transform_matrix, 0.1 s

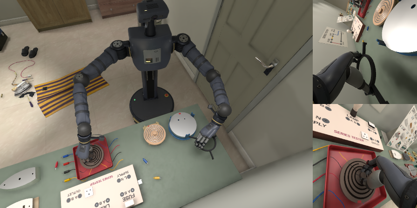R 684 -484 843, -8 -1 -100, 91 -40 -7, 15, tips 15 32 124, 24 62 125, 6 62 125, -10 43 56, -22 41 51. L 748 222 933, 46 10 -88, -21 98 0, 96, tips 14 12 122, 21 -115 118, 4 -113 121, -13 -109 121, -28 -108 100. Base. Camera 1011 -133 1861, -52 10 -85, 17 98 1
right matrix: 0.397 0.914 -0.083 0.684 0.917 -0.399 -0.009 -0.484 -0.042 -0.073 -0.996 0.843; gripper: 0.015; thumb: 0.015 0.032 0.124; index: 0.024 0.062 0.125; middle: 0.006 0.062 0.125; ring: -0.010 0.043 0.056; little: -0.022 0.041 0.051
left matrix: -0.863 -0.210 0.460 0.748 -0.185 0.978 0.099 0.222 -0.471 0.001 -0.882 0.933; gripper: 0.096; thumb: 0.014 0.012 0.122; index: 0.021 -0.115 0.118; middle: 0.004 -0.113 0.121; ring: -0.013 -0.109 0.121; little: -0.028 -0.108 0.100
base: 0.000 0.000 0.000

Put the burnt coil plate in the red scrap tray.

right matrix: 0.397 0.914 -0.084 0.684 0.917 -0.399 -0.009 -0.484 -0.042 -0.074 -0.996 0.843; gripper: 0.019; thumb: 0.015 0.030 0.124; index: 0.024 0.065 0.125; middle: 0.006 0.064 0.125; little: -0.021 0.041 0.052
left matrix: -0.862 -0.210 0.461 0.747 -0.185 0.978 0.099 0.223 -0.471 0.000 -0.882 0.934; thumb: 0.013 -0.007 0.126; index: 0.020 -0.107 0.121; middle: 0.005 -0.103 0.123; ring: -0.012 -0.105 0.122; little: -0.028 -0.109 0.099
